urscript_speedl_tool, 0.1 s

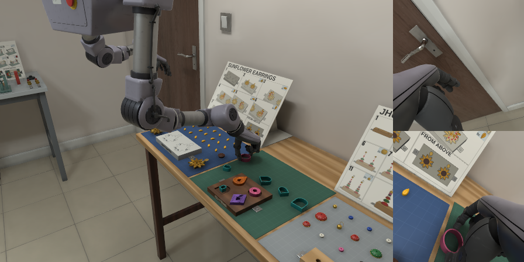R 176 593 988, 0 100 0, 91 -1 42, 24, tips 15 20 124, 23 74 125, 5 44 74, -11 40 66, -27 38 59. L -209 455 1645, 0 100 0, -67 0 -74, 96, tips 15 12 123, 26 -105 124, 5 -106 125, -16 -106 122, -40 -102 103. Base. Camera 614, -1 44 90, 100 3 0

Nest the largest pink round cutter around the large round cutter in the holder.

speedl(in_tool([0.000, 0.000, 0.000, 0.00, 0.00, 0.00]), a=5) # right
rq_move(206) # right
set_thumb([0.000, 0.000, 0.000]) # right
set_index([0.000, 0.000, 0.000]) # right
set_middle([0.000, 0.000, 0.000]) # right
set_ring([0.000, 0.000, 0.000]) # right
set_little([0.000, 0.000, 0.000]) # right
speedl(in_tool([0.000, 0.000, 0.000, 0.00, 0.00, 0.00]), a=5) # left
rq_move(0) # left
set_thumb([0.000, 0.000, 0.000]) # left
set_index([0.000, 0.000, 0.000]) # left
set_middle([0.000, 0.000, 0.000]) # left
set_ring([0.000, 0.000, 0.000]) # left
set_little([0.000, 0.000, 0.000]) # left
set_base([0.000, 0.000, 0.00])
